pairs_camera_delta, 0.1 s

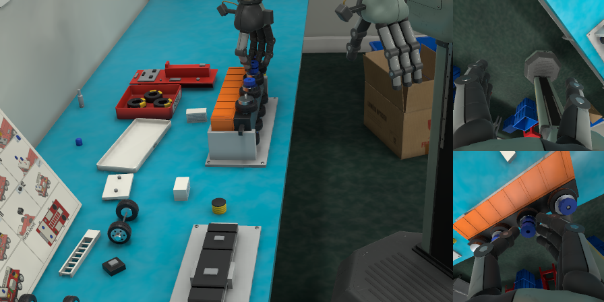R 64 -217 1692, 7 88 48, 55 -43 72, 28, tips 0 -24 145, 23 21 146, 0 21 147, -23 21 147. L 270 -154 1246, 7 87 49, -49 -39 78, 126, tips 0 76 145, 23 -74 147, 0 -74 147, -23 -74 147. Base. Camera 808, -7 -87 -49

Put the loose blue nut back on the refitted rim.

R: position x=+0 y=+0 z=+1 rotation rx=-0.1 ry=+0.0 rz=+0.0 grip=-18 thumb thumb_x=+0 thumb_y=+4 thumb_z=+0 index index_x=+0 index_y=-5 index_z=+0 middle middle_x=+0 middle_y=-3 middle_z=+0 ring ring_x=+0 ring_y=-3 ring_z=+0 | L: position x=+0 y=+0 z=+0 | base forward=+0 left=+0 turn_left=+0.0
